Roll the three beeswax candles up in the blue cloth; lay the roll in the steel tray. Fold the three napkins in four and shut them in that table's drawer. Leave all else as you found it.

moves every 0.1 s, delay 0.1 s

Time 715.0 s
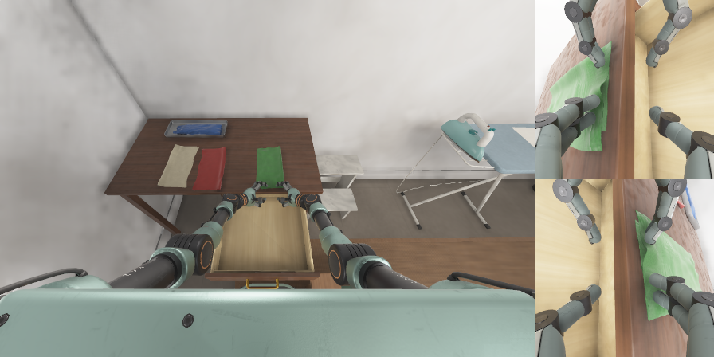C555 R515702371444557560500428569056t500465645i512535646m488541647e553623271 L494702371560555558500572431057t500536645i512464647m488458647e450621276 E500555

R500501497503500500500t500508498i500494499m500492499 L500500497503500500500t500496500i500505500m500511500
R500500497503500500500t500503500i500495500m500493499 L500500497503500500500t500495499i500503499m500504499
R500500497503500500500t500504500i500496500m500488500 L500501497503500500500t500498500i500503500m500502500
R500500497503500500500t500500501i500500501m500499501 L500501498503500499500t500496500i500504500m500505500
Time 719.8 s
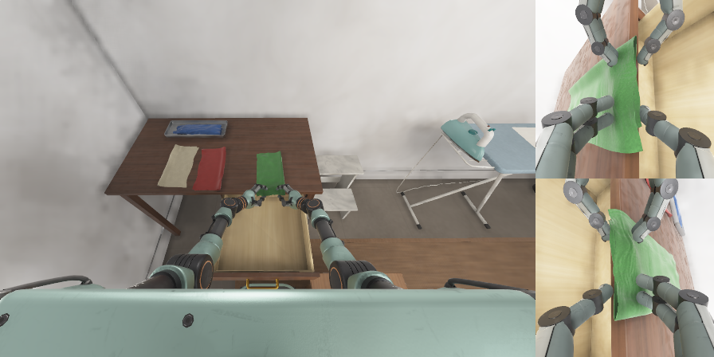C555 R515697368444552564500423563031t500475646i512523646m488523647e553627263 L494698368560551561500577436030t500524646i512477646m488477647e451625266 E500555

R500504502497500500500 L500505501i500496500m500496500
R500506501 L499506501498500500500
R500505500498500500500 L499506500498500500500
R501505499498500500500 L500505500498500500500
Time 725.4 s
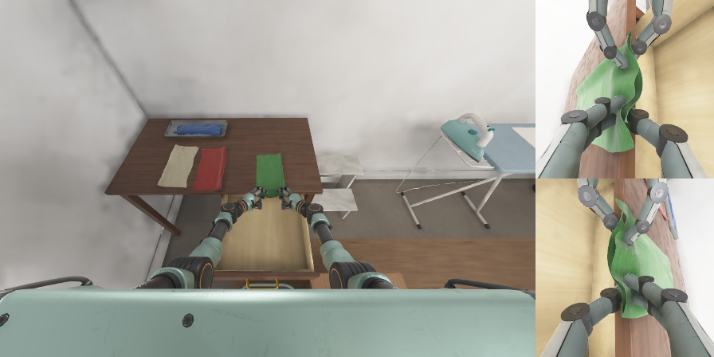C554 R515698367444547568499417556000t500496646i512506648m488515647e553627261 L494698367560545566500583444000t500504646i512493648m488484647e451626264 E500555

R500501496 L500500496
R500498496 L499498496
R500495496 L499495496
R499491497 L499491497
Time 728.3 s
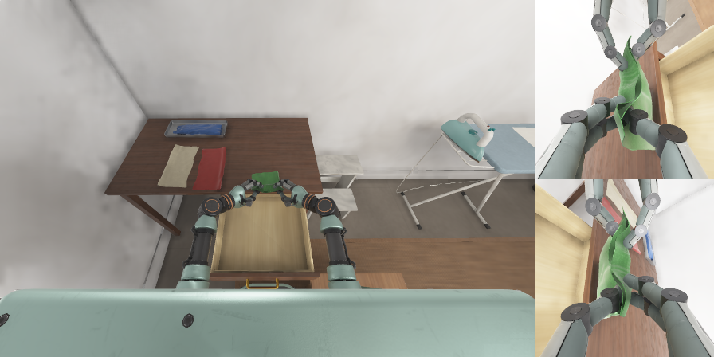C554 R510659351431539562500415553000t500496646i512506648m488511646e550630236 L489659351568539562501585447000t500503646i512493648m488491645e450630236 E500555

R499484487500498501500 L499484487501502499500
R499486487 L499486487
R499489487501499501500 L499489487500501499500
R499491487501499501500 L500491487500501499500
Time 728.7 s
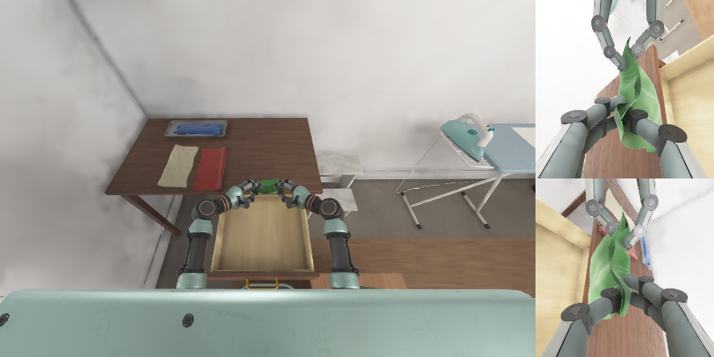C554 R510653347430538560500415553000t500496646i512506648m488511646e549630231 L489653347570538561500585447000t500503646i512493648m488491645e449630231 E500555

R499493487500498501500 L500493486500502499500
R500496487500498501500 L499496487
R500498487500499501500 L499499487
R500500486 L500500487
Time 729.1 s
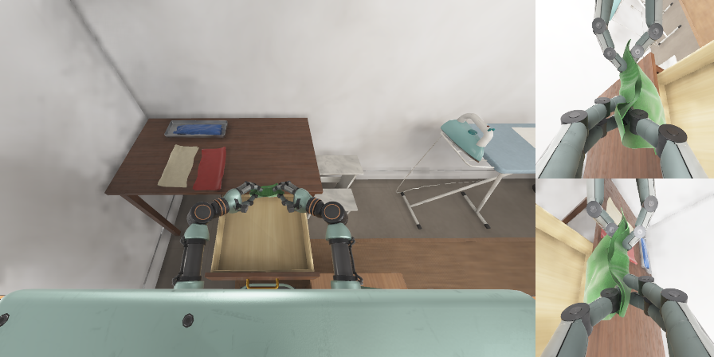C554 R510650341428537559500415553000t500496646i512506648m488511645e549629227 L489650341571537560500585447000t500503646i512493648m488491645e449629226 E500555

R500501486 L500501486501501499500
R500501485 L500501485
R500501485 L500502485
R500501485500499501500 L500502485
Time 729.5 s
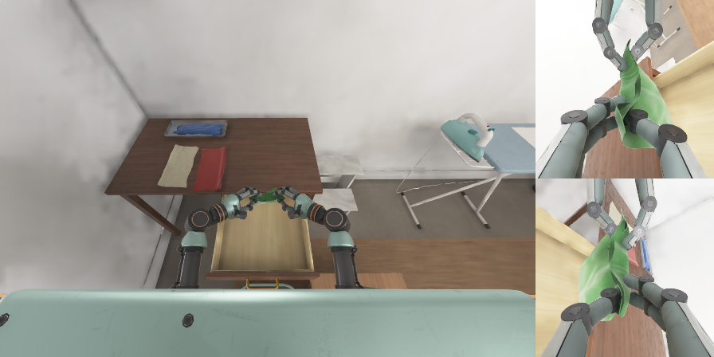C554 R510650335428537559500415553000t500496646i512506648m488511645e549628221 L489650335572536559500585448000t500503646i512493648m488491645e449628221 E500555

R500502485 L500501485
R500502486 L500501486
R500502486 L500502486
R500502486 L500502485
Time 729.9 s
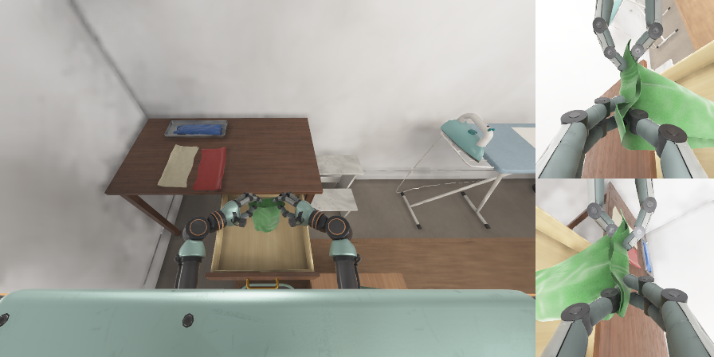C554 R510650329427537558500415553000t500496646i512506648m488511645e549627215 L488651329572536559500585448000t500503646i512493648m488491645e450627215 E500555

R500502486 L500502486500501500500
R500502487 L500502488
R500502489 L500503488
R500503489500499500500 L500503489500500499500
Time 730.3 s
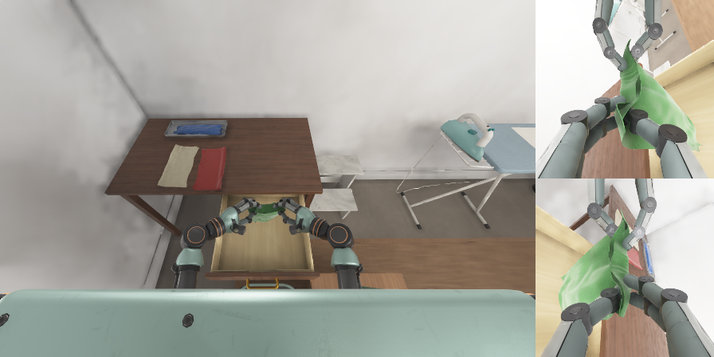C554 R510651323427536558500415553000t500496646i512506648m488511645e548625210 L489651323572536559500585447000t500503646i512493648m488491645e450625210 E500555

R500503490 L500503490
R501504490 L500503491
R500505490 L500504490
R500506490 L500506490
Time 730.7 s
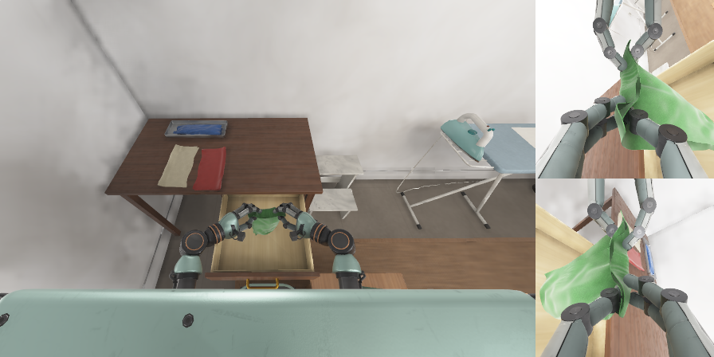C554 R510652319427537558500415553000t500496646i512506648m488511645e549623206 L489652319573536559501585447000t500503646i512493648m488491645e450623206 E500555

R500506491 L500506491
R500506492 L500507492
R500506493 L500507493
R500506494 L500505494
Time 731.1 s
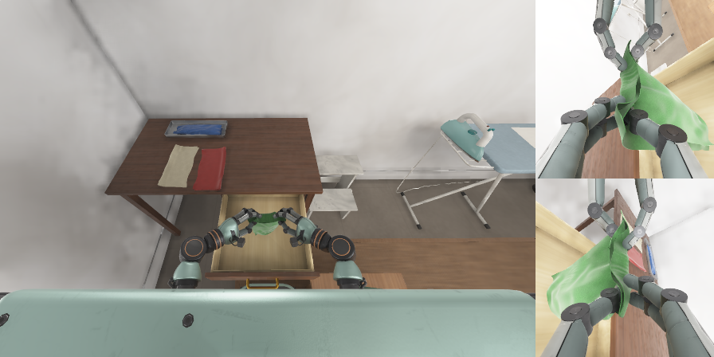C554 R510654316427536558500415553000t500496646i512506648m488511645e549622204 L489655316573536559501585447000t500503646i512493648m488491645e450622203 E500555

R500505496 L500504495
R500503497 L500503497
hold
hold
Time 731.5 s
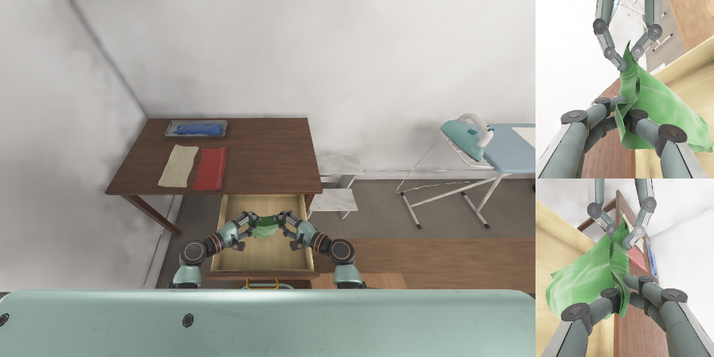C554 R510656314427537558500415553000t500496646i512506648m488511645e549621203 L489656314573536559501585447000t500503646i512493648m488491645e450621202 E500555

hold
hold
hold
hold
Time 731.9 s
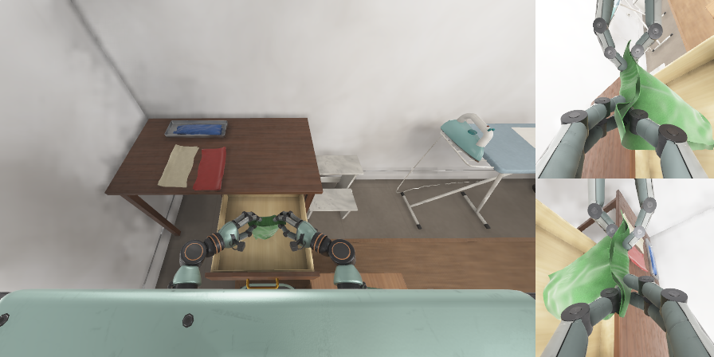C554 R510656314427537558500415553000t500496646i512506648m488511645e549621202 L489656314573536559501585447000t500503646i512493648m488491645e450621202 E500555

hold
hold
hold
hold
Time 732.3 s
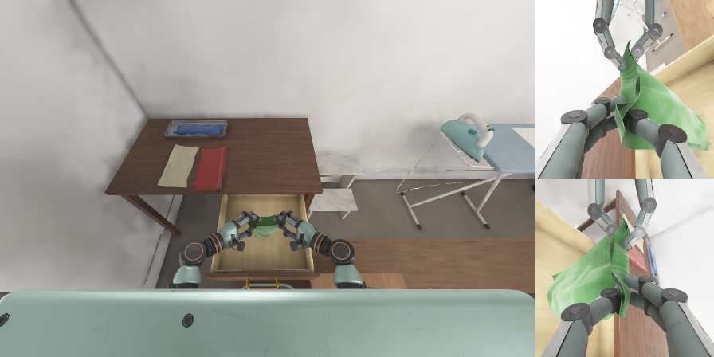C554 R510655314427536558500415553000t500496646i512506648m488511645e549621203 L489656314573536559501585447000t500503646i512493648m488491645e450621202 E500555

hold
hold
hold
hold
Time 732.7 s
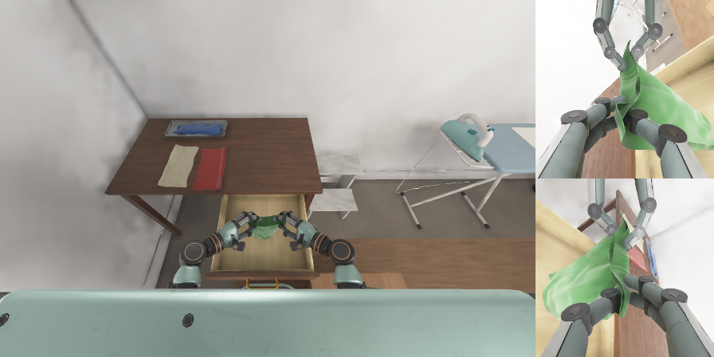C554 R510655314427536558500415553000t500496646i512506648m488511645e549621203 L489656314573536559501585447000t500503646i512493648m488491645e450621202 E500555

hold
hold
hold
hold
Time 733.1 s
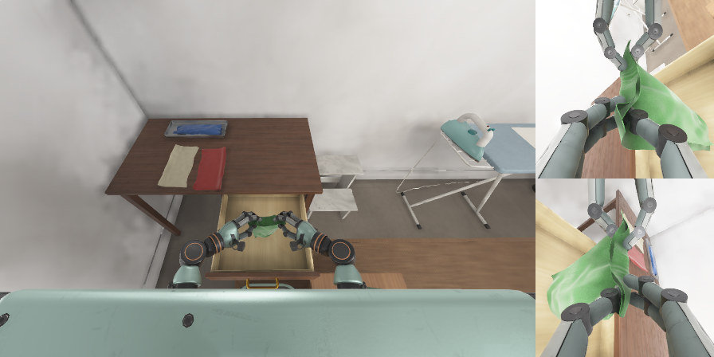C554 R510655314427536558500415553000t500496646i512506648m488511645e549621203 L489656314573536559501585447000t500503646i512493648m488491645e450621202 E500555

hold
hold
hold
hold
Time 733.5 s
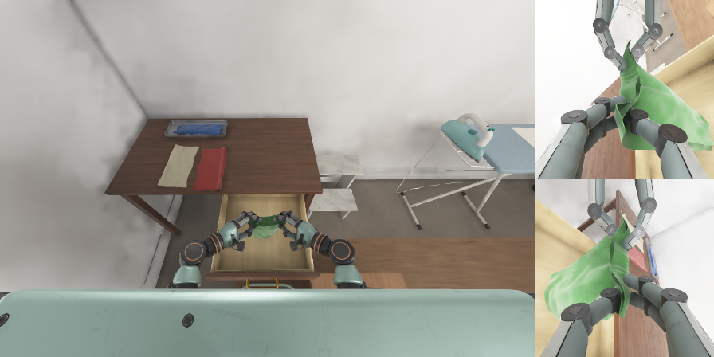C554 R510655314427536558500415553000t500496646i512506648m488511645e549621203 L489656314573536559501585447000t500503646i512493648m488491645e450621202 E500555

hold
R500505501500501500500 L501505501500500501500
R500508503 L501508502
R500510504500501500500 L501509503500499501500
R500511504500501499500 L501511504499498501500
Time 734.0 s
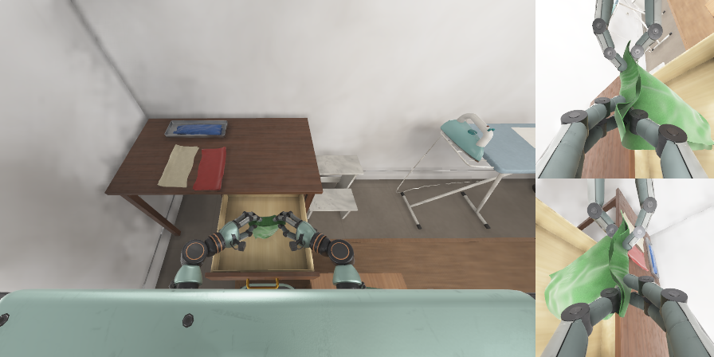C554 R510657315428537558500415553000t500496646i512506648m488511645e549622204 L489658315572536559500585447000t500503646i512493648m488491645e450622203 E500555

R500511504501501499500 L500511505
R500511505500502499500 L500511505500499501500
R500511506 L500511506500499501500
R499510507499501499500 L500511507499499501500
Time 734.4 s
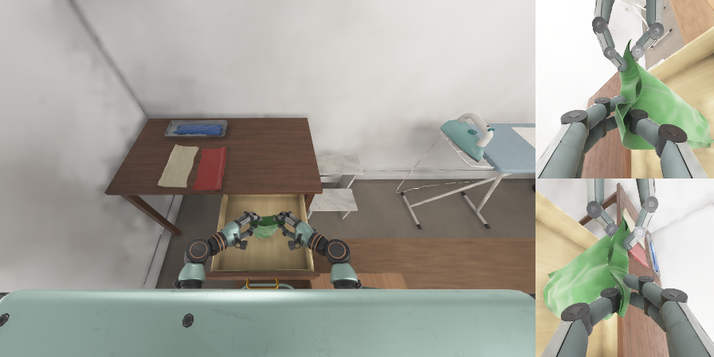C554 R510663318429538560500415553000t500496646i512506648m488511645e548623206 L489663318570538560500585447000t500503646i512493648m488491645e451623206 E500555

R500510509499501499500 L500510508498499501500
R500510510498501499500 L500510509498499501500
R500510509498501499500 L500510510499499501500
R500510510 L500510510499499501500
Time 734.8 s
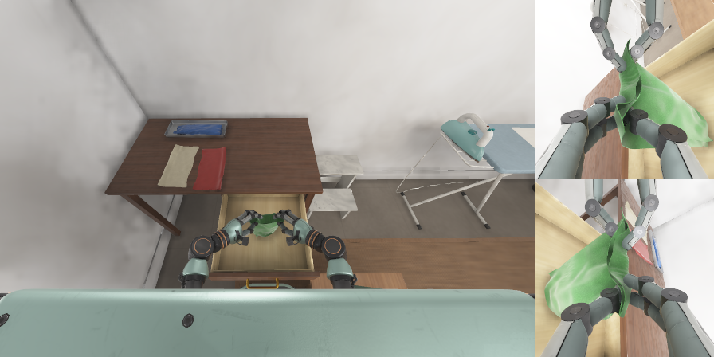C554 R510667322431540560500417555000t500496646i512506648m488511645e548625210 L489667322569540560499583445000t500503646i512493648m488491645e451625210 E500555

R500510511499501500500 L500510511
R500510512499502499500 L500510512499499500500
R500510512 L500510512499498501500
R500510512499501500500 L500510512499499501500
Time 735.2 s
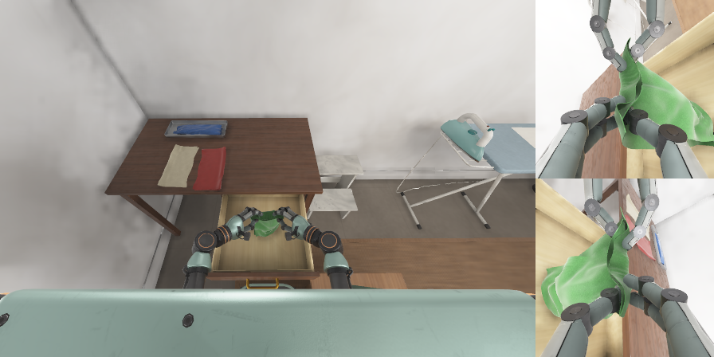C554 R510671327432541561500417556000t500496646i512506648m488511645e548627215 L489671327567542561500583443000t500503646i512493648m488491645e451627215 E500555

R500510512 L500510512499499501500
R500510512499501499500 L500510512
R500510512 L500510512499499500500
R500510512499501499500 L500510512
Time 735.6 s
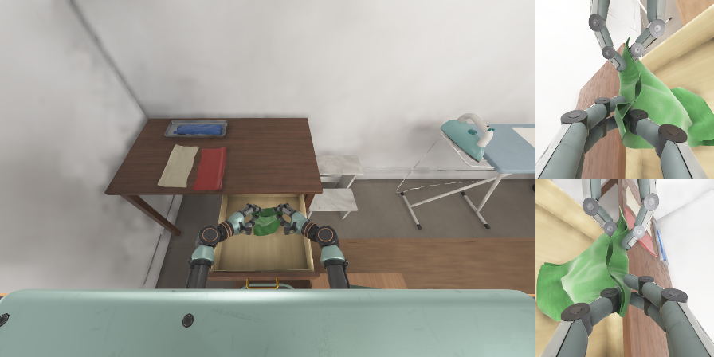C554 R509675333433543561500418557000t500496646i512506648m488511645e548628221 L489675333566543561500582442000t500503646i512493648m488491645e450628221 E500555

R500510512499501499500 L500510511499499501500
R500510511499501499500 L500510511499499501500
R500510510499501499500 L500509511499499501500
R500510511499501499500 L500510510499499501500
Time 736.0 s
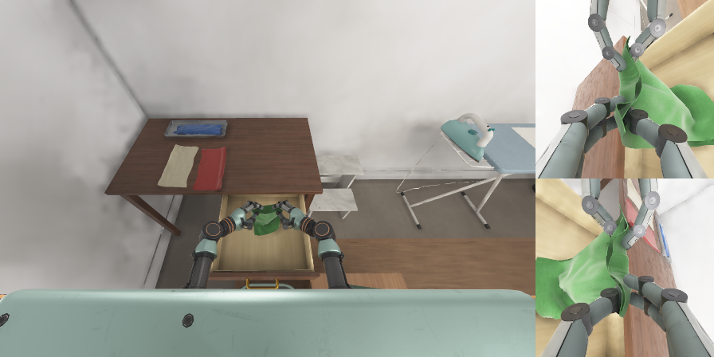C554 R510679338435544561500419559000t500496646i512506648m488511645e549629227 L489679338565545561500581441000t500503646i512493648m488491645e450629227 E500555

R500510511499501499500 L500511510499499501500
R500510511499502499500 L500510511499498501500
R500511511499502499500 L500511511499498501500
R500511511499501499500 L501511512499499501500
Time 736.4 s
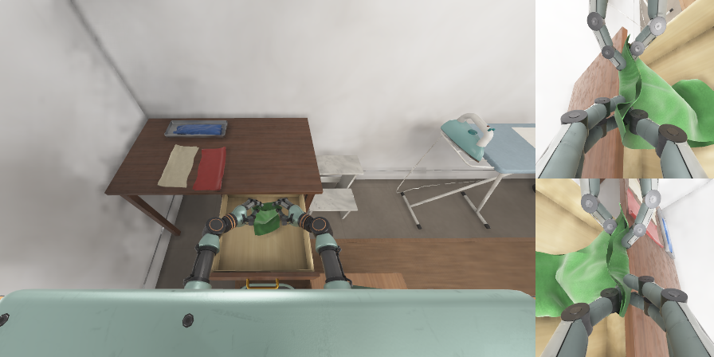C554 R510683343436546562500420560000t500496646i512507648m488511645e549630233 L489683343563547562500580440000t500503646i512493648m488491645e450630233 E500555

R500511511499501499500 L500511512499499501500
R500511511499502499500 L500511511499498501500
R500510511499502499500 L500510511499498502500
R500510511499501499500 L500510510499499502500
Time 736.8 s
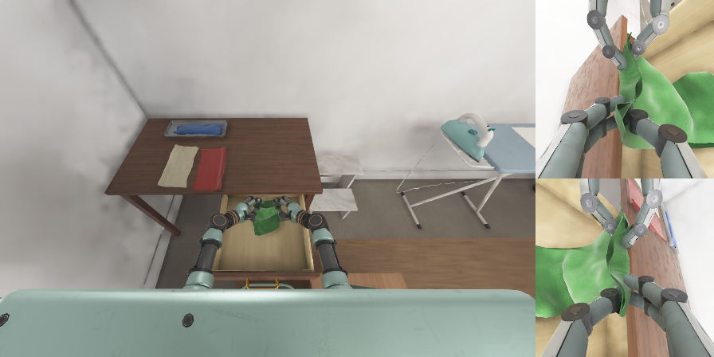C554 R510688349439548563500421561000t500496646i512507648m488511645e549630239 L489688349561549563500579438000t500503646i512493648m488491645e451630239 E500555

R500511511499501499500 L500510510499499501500
R500510511499501499500 L500511511499499501500
R500509510499501499500 L500510510499499501500
R500509509499501499500 L500509509499499501500
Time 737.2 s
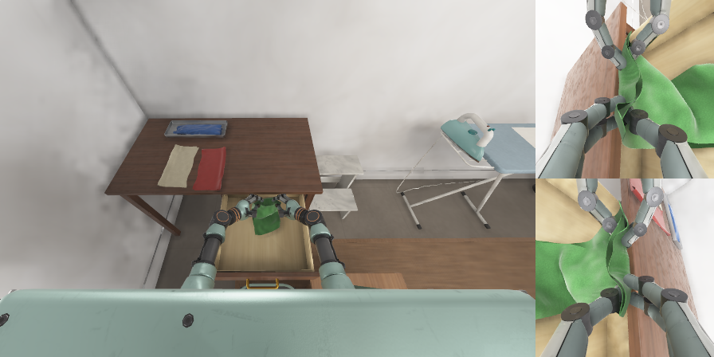C554 R509692353440550562500422563000t500496646i512507648m488511645e549630245 L489692353559551563499578437000t500503646i512493648m488491645e450630245 E500555

R500509508499502499500 L500508508499499501500
R500508507499501499500 L500507507499499501500
R499507507499501499500 L500507507499499501500
R500506506 L500507506
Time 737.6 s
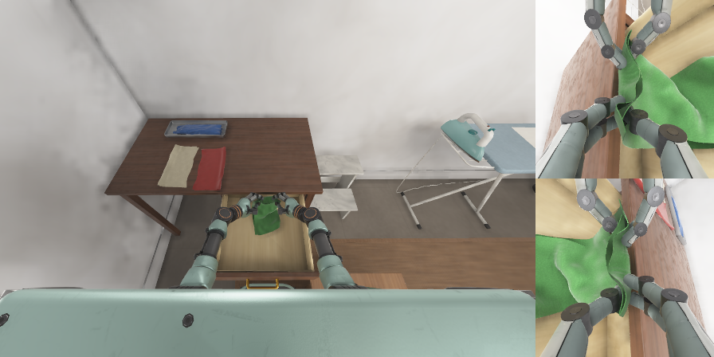C554 R509695357442552563500423564000t500496646i512507648m488511645e549629250 L489695357558553563499577436000t500503646i512493648m488491645e450629250 E500555

R500504503 L500504503500499500500
hold
hold
hold
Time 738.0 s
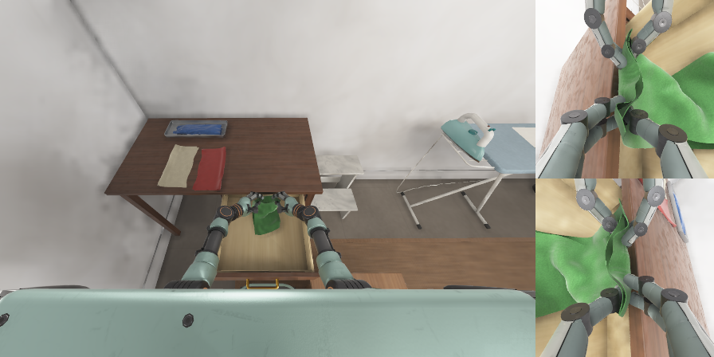C555 R509696358442552563500423564000t500496646i512507648m488511645e549629252 L489696358557553563500577436000t500503646i512493648m488491645e450629251 E500555

hold
hold
R499504498 L500505497499500500500
R499508496499500499500 L500508494
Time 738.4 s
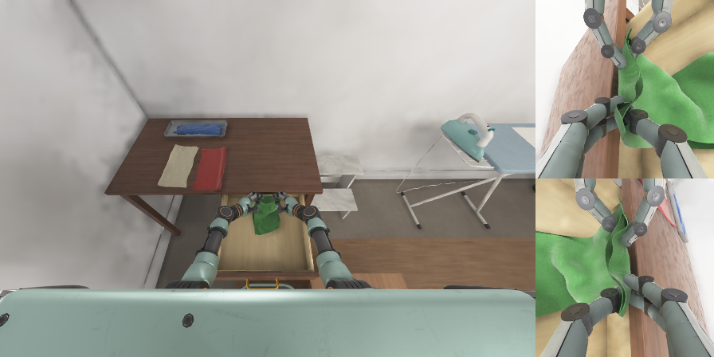C554 R509696358442552563500423564000t500496646i512507648m488511645e549629252 L489697358557553563500576436000t500503646i512493648m488491645e450629251 E500555

R499510494498500499500 L499510492499500500500
R499511494 L499511492498500500500
R499513493498501500500 L499512492
R499513493 L499513491498499500500
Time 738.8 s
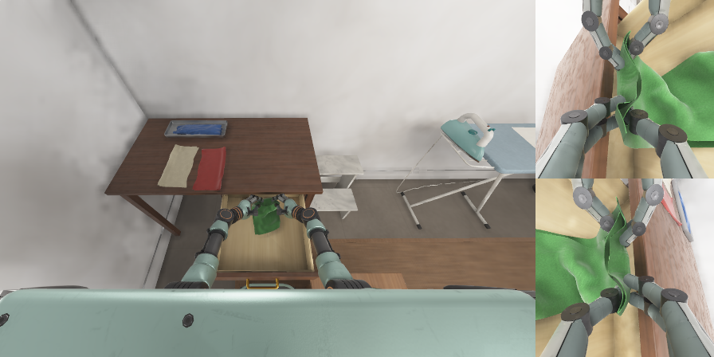C554 R509701356443554562500425566000t500496646i512507648m488511645e549629252 L489701355557555562500575434000t500503646i512493648m488491645e450629251 E500555

R499512493498500499500 L499513491
R499512493498500499500 L500512491498499500500
R499512494 L500512491498500501500
R500512493498501500500 L500511491
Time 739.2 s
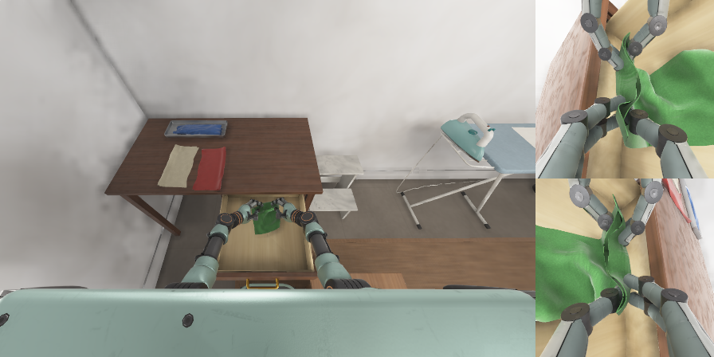C554 R508706353444557560500427568000t500496646i512507648m488511645e548629253 L488707351556557560500573431000t500503646i512493648m488491645e450629250 E500555

R500512493 L500511491499500500500
R499512492498500499500 L499512491498499500500
R499511493498500499500 L499511491498499501500
R500510492 L500511491498500501500
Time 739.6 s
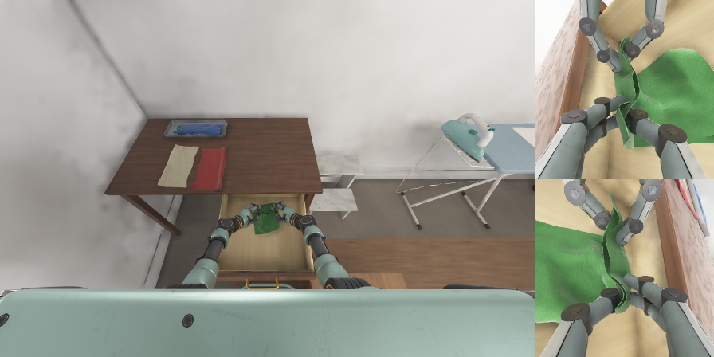C554 R508711350445559559500429571000t500496646i512507648m488511645e548629253 L488711347555559559500571430000t500503646i512493648m488491645e450629249 E500555

R500510492499501500500 L501510491498500500500
R500510492498501500500 L500509491
R500508493 L500508490499500500500
R500508492499500499500 L500508490
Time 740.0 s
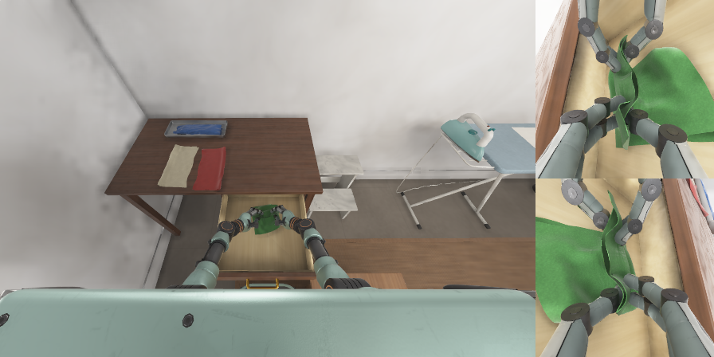C554 R508714346445560558500431572000t500496646i512507648m488511645e548629252 L488715343555560558500569428000t500503646i512493648m488491645e450630248 E500555

R500508492498500499500 L500507491499500500500
R500507492 L501507491498500500500
R501507492 L501507492
R501506492499500500500 L501507492499500500500
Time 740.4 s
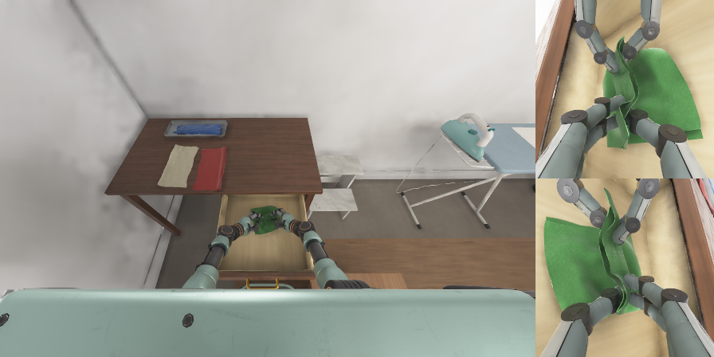C554 R508717343446562557500432573000t500496646i512507648m488511645e548629251 L488717339555561557500568426000t500503646i512493648m488491645e450630247 E500555

R501506493 L500505492
R500505495499500501500 L500504493499500500500
R500503497
R500502499500500500500 L501502499
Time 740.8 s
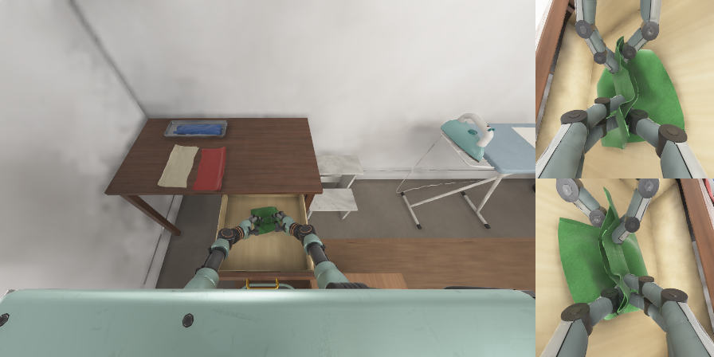C554 R508718341445562556500433574000t500496646i512507648m488511645e548629250 L488718337555562556500567426000t500503646i512493648m488491645e450630246 E500555

hold
L500502500
hold
hold
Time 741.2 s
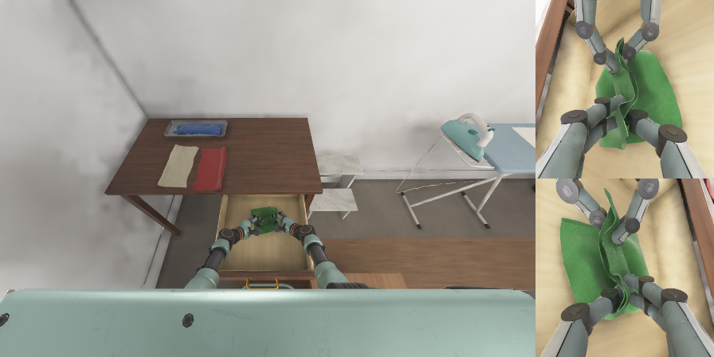C554 R508719341445562556500433574000t500496646i512507648m488511645e548629250 L489719337555562556500567426000t500503646i512493648m488491645e450630246 E500555

R500503498 L500504498
R500506496 L500506496
R501507495499500500500 L500508494
R501507495 L500509494499500501500
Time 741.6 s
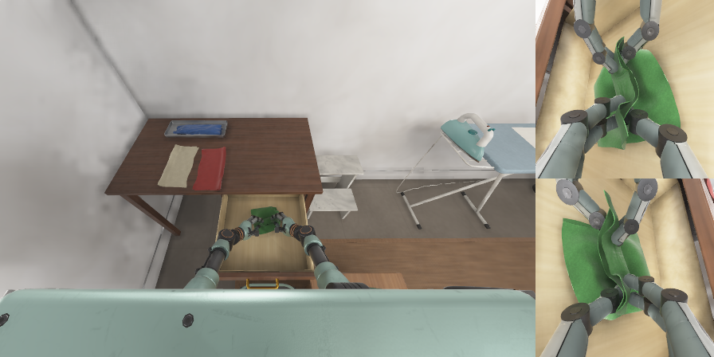C554 R509720340445563556500434575000t500496646i512507648m488511645e548629250 L489721335555562556500567425000t500503646i512493648m488491645e450630246 E500555

R501507495 L500507495
R500506497t500516491 L501506496t500484491
R500504498499500500500t500510494i500489494m500494498 Lt500490494i500511495m500505498
Rt500498498i500500497m500499500 Lt500503498i500501497m500499500
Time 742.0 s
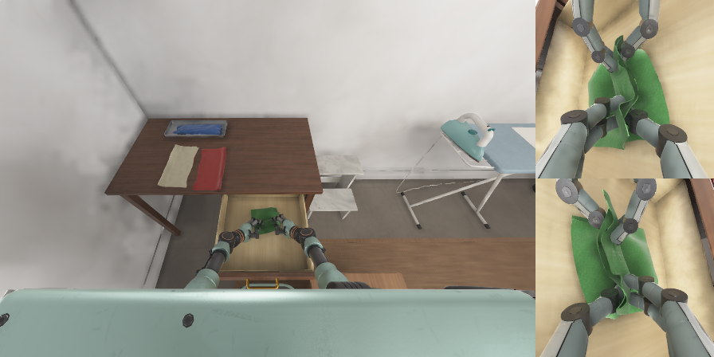C554 R509722338445563555500434575000t500496645i512507648m488511645e549629251 L489722334554563555500566425000t500503646i512493648m488491645e450630247 E500555

Rt500489500i500507499m500503501 Lt500512499i500494498m500495501
Rt500488500i500508499m500504501 Lt500513500i500492499m500494501
Rt500489501i500508500 Lt500512501i500492500m500495501
Rt500495500i500504500 Lt500505501i500496501m500498501
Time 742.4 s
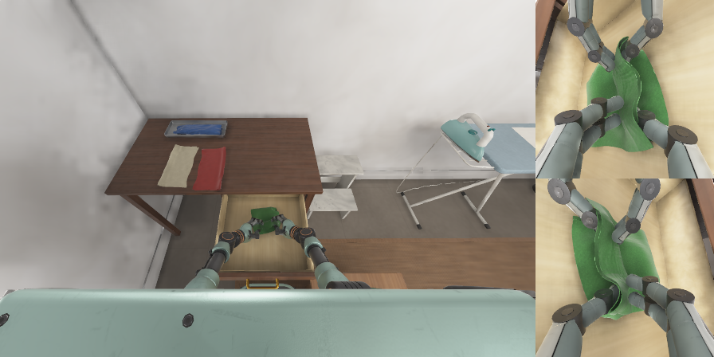C554 R509722338445563555500435576011t500485645i512514646m488514646e549629251 L489722334554563555500566425012t500515645i512486646m488486646e450630247 E500555

Rt500499500i500501500 Lt500501500
Rt500496500i500505500m500505500 Lt500504500i500495500m500495500
R500500499t500494500i500506500m500507500 L500500499t500505500i500494500m500494500
R500498499t500496500i500504500m500505500 L500499498500499500500t500503500i500496500m500496500
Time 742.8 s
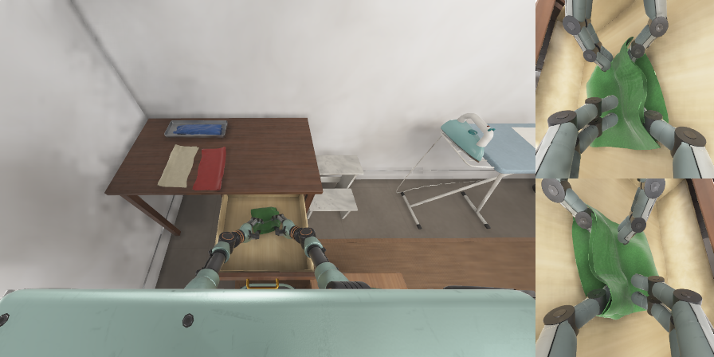C554 R509722338446563555500435576020t500481645i512518646m488518646e549629250 L489722334554563555500566425020t500520645i512482647m488482647e450630246 E500555

R499497498t500491500i500509500m500509500 L500498498t500509500i500491500m500491500
R500497497 L500497497500500500500
R500497496m500506500 L500496497t500506500
R500497495 L500497495m500497500
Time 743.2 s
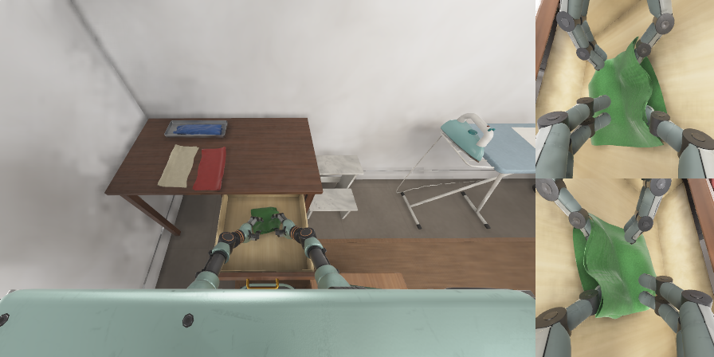C554 R509720337446564555500435576036t500472645i512526646m488526647e548630247 L489720333554563556500566425036t500528645i512474647m488474647e451630243 E500555

R500497494 L500497493
R500497491 L500497491
R500496489 L500497489
R500496487 L500496488
